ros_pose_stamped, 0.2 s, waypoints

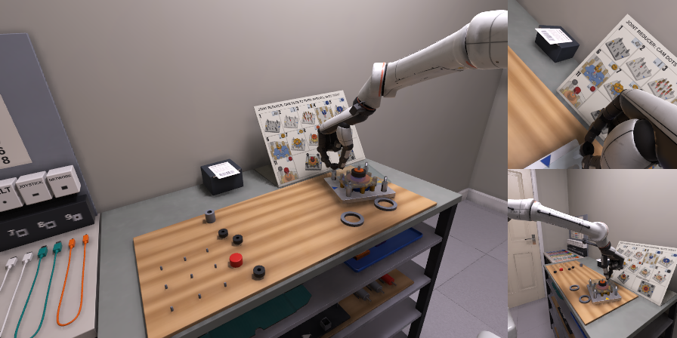R 646 -289 889, -4 -1 -100, 100 1 -4, 7, tips 15 47 176, 27 86 178, 9 63 98, -14 59 88, -31 58 79. Base. Camera 187 414 1257, 71 -56 -42, -65 -76 -8
pose: {position: {x: 0.6456, y: -0.2895, z: 0.8893}, orientation: {x: -0.705, y: -0.709, z: 0.018, w: 0.013}}
gripper: {position: 0.0068}
thumb: {thumb_x: 0.0148, thumb_y: 0.0466, thumb_z: 0.1765}
index: {index_x: 0.0274, index_y: 0.0863, index_z: 0.1776}
middle: {middle_x: 0.0094, middle_y: 0.0631, middle_z: 0.0984}
ring: {ring_x: -0.0140, ring_y: 0.0591, ring_z: 0.0876}
little: {little_x: -0.0311, little_y: 0.0576, little_z: 0.0792}
base: {forward: 0.0000, left: 0.0000, turn_left: 0.000}

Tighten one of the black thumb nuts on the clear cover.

pose: {position: {x: 0.6454, y: -0.2894, z: 0.8904}, orientation: {x: -0.705, y: -0.709, z: 0.019, w: 0.013}}
gripper: {position: 0.0116}
thumb: {thumb_x: 0.0213, thumb_y: 0.0414, thumb_z: 0.1766}
index: {index_x: 0.0216, index_y: 0.0911, index_z: 0.1777}
middle: {middle_x: 0.0094, middle_y: 0.0630, middle_z: 0.0984}
ring: {ring_x: -0.0141, ring_y: 0.0592, ring_z: 0.0870}
little: {little_x: -0.0303, little_y: 0.0576, little_z: 0.0784}
base: {forward: -0.0002, left: -0.0004, turn_left: 0.000}
